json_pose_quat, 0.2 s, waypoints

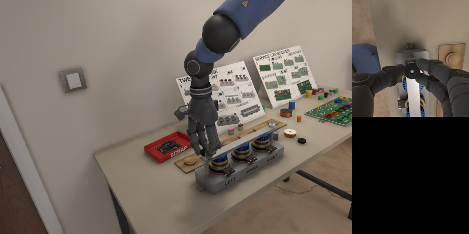R 714 156 996, -1 0 -100, 95 -31 -1, 17, tips 0 -20 175, 15 19 176, -15 20 177. Base. Camera 296 594 1382, 71 -58 -40, -66 -74 -11
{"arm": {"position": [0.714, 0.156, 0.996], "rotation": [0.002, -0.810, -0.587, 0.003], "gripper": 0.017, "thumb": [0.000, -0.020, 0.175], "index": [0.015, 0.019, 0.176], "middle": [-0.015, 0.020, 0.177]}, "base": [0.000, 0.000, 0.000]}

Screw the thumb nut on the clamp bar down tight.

{"arm": {"position": [0.715, 0.157, 0.998], "rotation": [0.000, -0.961, -0.275, 0.003], "gripper": 0.002, "thumb": [0.000, 0.014, 0.156], "index": [0.015, -0.007, 0.165], "middle": [-0.015, -0.008, 0.165]}, "base": [0.000, 0.000, -0.001]}
